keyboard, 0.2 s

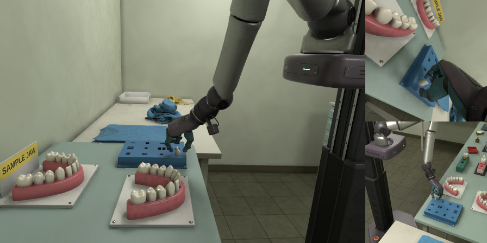R -3 299 803, -2 90 44, -100 0 -5, 17, tips 15 24 124, 15 69 125, 7 43 74, -10 41 66, -22 39 60. Base. Camera 352, 1 24 97, 100 -4 0

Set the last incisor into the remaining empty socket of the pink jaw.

> f1
